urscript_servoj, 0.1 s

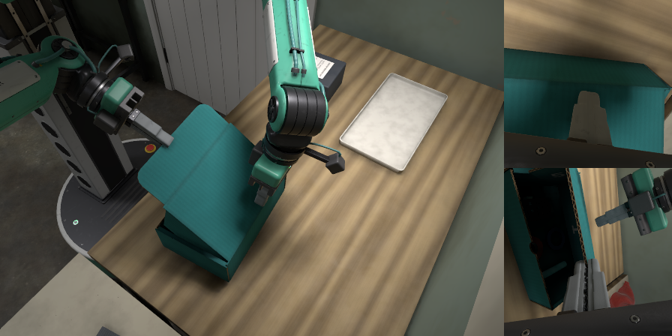R joints 68 43 -116 136 -8 -82 17, 459 -127 993, 80 16 -58, 58 3 81, 2. L joints 69 2 -92 54 90 -69 53, 643 -88 900, -13 -25 -96, 8 -97 24, 0. Torso joints 784. Base. Camera 828 -412 1502, -32 50 -81, 85 53 -1
servoj([1.1826, 0.7491, -2.0259, 2.3674, -0.1329, -1.4394, 0.3000]) # right
rq_move(251) # right
servoj([1.2045, 0.0368, -1.6087, 0.9451, 1.5731, -1.1978, 0.9320]) # left
rq_move(255) # left
set_torso([0.784])
set_base([0.000, 0.000, 0.0000])

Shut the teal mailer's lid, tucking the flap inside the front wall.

servoj([1.1830, 0.7488, -2.0245, 2.3653, -0.1279, -1.4365, 0.3014]) # right
rq_move(255) # right
servoj([1.1993, 0.0345, -1.6112, 0.9408, 1.5624, -1.1870, 0.9347]) # left
rq_move(245) # left
